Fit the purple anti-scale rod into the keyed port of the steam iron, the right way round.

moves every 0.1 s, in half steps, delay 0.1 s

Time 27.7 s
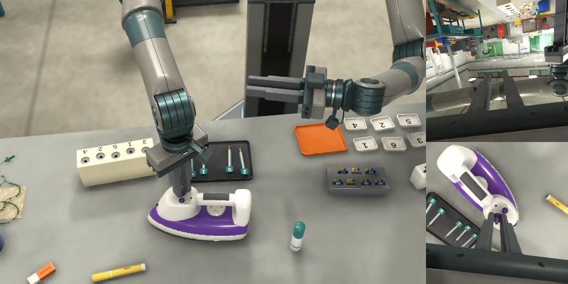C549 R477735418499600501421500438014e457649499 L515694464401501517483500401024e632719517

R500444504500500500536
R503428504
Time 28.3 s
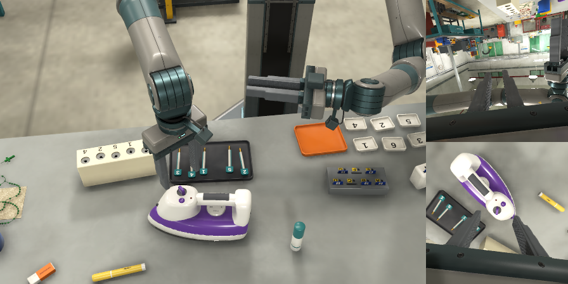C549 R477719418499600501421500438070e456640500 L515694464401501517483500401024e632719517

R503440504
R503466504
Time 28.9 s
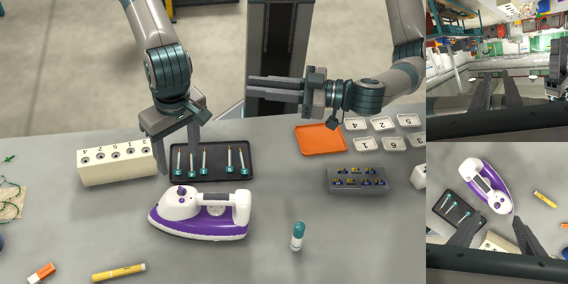C549 R477708418499600501421500438070e456634501 L515694464401501517483500401024e632719517

hold
hold
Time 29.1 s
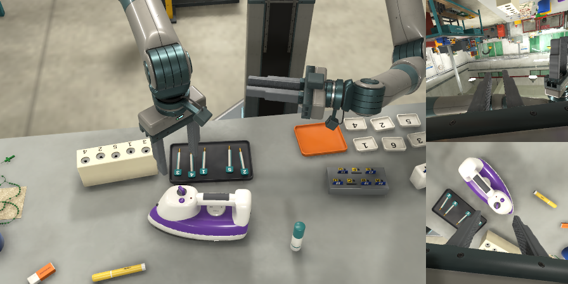C549 R477708418499600501421500438070e457634501 L515694464401501517483500401024e632719517

hold
hold
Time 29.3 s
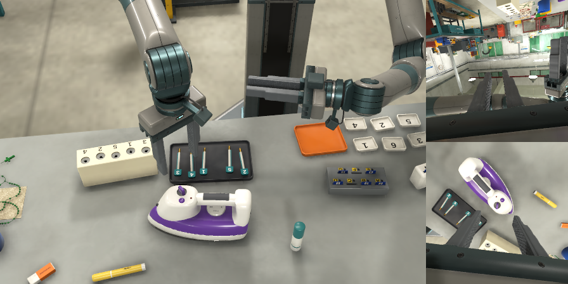C549 R477708418499600501421500438070e457634501 L515694464401501517483500401024e632719517

hold
hold
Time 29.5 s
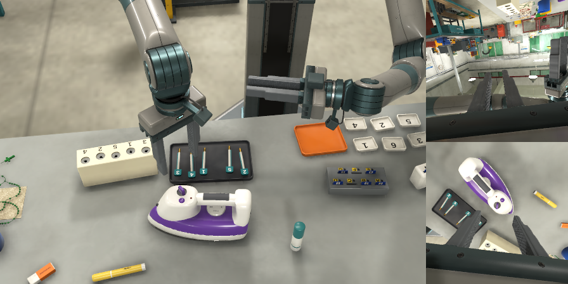C549 R477708418499600501421500438070e457634501 L515694464401501517483500401024e632719517

done
